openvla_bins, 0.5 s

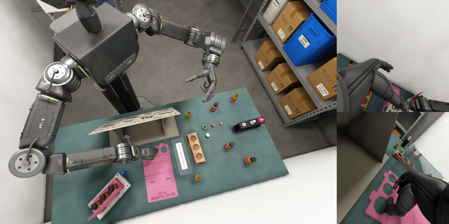R -95 214 805, 1 38 93, 99 -14 4, 14, tips 14 21 90, 14 57 92, 5 36 62, -8 34 56, -18 32 50. L 103 -82 564, -76 64 3, -62 -75 25, 81, tips 13 11 103, 20 -89 104, 5 -89 105, -8 -34 56, -18 -32 50. Base. Camera 853, -1 -38 -93

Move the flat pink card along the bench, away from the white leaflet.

129 137 148 128 126 129 43 128 128 128 128 128 128 128 128 128 128 128 128 128 128 128 128 128 128 128 128 128 255 128 128 128 128 128 128 128 128 128 128 128 128 128 128 128 128 128 128
